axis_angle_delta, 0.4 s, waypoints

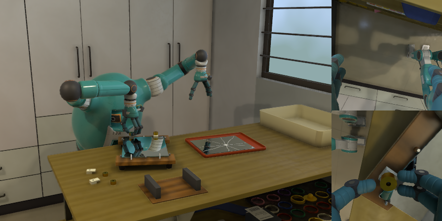R 356 -89 64, 0 0 -100, 99 15 0, 29, tips 0 -24 130, 12 22 131, -12 22 131. L 270 450 170, -1 0 -100, 0 -100 0, 126, tips 0 75 145, 12 -74 147, -12 -74 147. Base. Camera 1829 -1001 640, -77 59 -26, 61 79 0

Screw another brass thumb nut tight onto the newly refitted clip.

right position: -0.1 0.0 -0.1; rotation: 0.00 -0.01 1.00 50.8; gripper: 1.9; thumb: 0.0 0.5 0.0; index: 0.0 -0.5 0.0; middle: 0.0 -0.5 0.0
left position: 0.0 0.0 0.0
